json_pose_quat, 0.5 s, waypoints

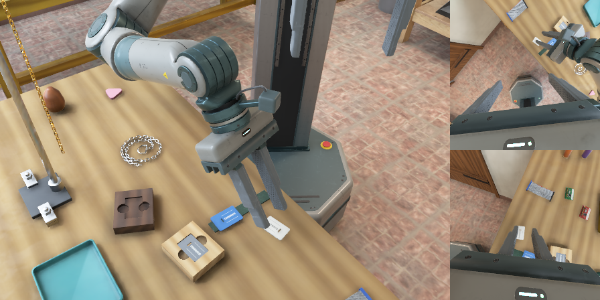R 728 -165 59, 35 38 -86, 73 -68 0, 37. L 599 -63 290, 0 0 -100, 0 -100 0, 128. Camera 1134 -248 616, -70 2 -71, 2 100 0
{"right": {"position": [0.728, -0.165, 0.059], "rotation": [0.107, -0.884, -0.383, -0.246], "gripper": 0.037}, "left": {"position": [0.599, -0.063, 0.290], "rotation": [0.001, -1.000, 0.000, 0.001], "gripper": 0.128}}

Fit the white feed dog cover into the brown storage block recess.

{"right": {"position": [0.721, -0.148, 0.033], "rotation": [0.106, -0.883, -0.391, -0.236]}, "left": {"rotation": [0.001, -1.000, -0.001, 0.001]}}
